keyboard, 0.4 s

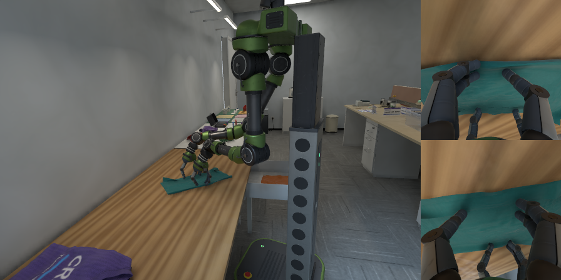R -157 609 1382, 7 99 -12, 93 -2 37, 85, tips 0 -52 145, 12 51 147, -12 51 147. L -90 613 1262, -2 100 6, -96 -1 -28, 38, tips 0 29 145, 12 -26 147, -12 -27 146. Base. Camera 1411, -2 27 96, 100 6 0

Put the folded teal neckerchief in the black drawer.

R> f2 w1 L> a1 r1 z2 index 0 -1 0
